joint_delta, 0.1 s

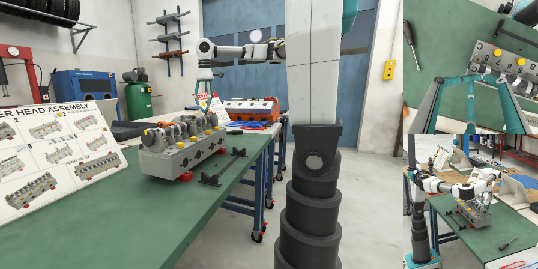R joints 101 65 -93 99 -87 93 131, 504 -317 972, 1 0 -100, 12 99 0, 0, tips 0 -4 199, 5 4 199, -5 3 199. Torso joints 331. Base. Camera -12 522 1083, 53 -82 -23, -84 -54 -4

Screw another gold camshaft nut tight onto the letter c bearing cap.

R499497497500497502753525t500519492i477486489m523486488 B500500500
